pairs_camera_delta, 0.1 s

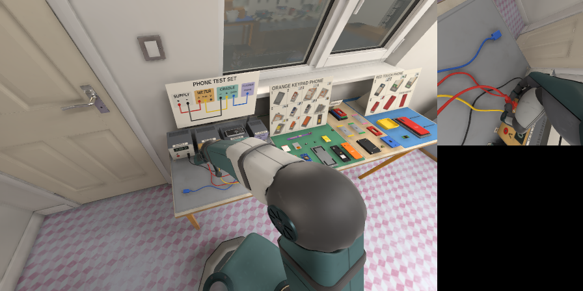R -47 75 732, 39 12 91, -92 15 37, 2, tips 18 35 106, 19 57 108, 6 45 63. Base. Head 46 52. Camera 696, 0 -61 -79

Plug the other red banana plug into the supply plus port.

position x=-64 y=+14 z=-5 rotation rx=-1.0 ry=-3.8 rz=-9.7 grip=-2 thumb thumb_x=+1 thumb_y=+10 thumb_z=-5 index index_x=+2 index_y=-9 index_z=-5 middle middle_x=+0 middle_y=+0 middle_z=+0 | base forward=+0 left=+0 turn_left=+0.0
